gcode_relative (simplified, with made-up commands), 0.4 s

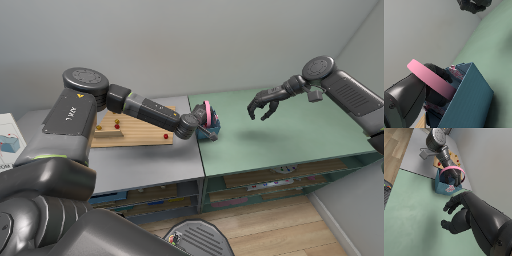R 570 -72 141, 0 0 -100, -2 100 0, 22, tips 15 28 125, 24 65 125, 6 65 125, -10 40 66, -21 39 60. L 566 150 61, 52 7 -85, -84 21 -50, 24, tips 14 -27 124, 24 -66 126, 6 -66 125, -10 -41 61, -22 -40 55. Base. Head 22 44. Camera 97 31 505, 63 27 -73, 37 -93 -2

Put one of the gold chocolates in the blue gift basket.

T1 G91 G1 X-0.1 Y-0.4 Z0.0 A0.0 B0.0 C0.0 S21.9
T2 G91 G1 X-3.1 Y9.2 Z18.0 A-8.0 B-12.9 C10.6 S23.8
T2 M100 (middle) 1.0 0.1 0.0
T2 M100 (ring) 0.1 1.4 4.8
T2 M100 (little) -0.4 0.1 3.3
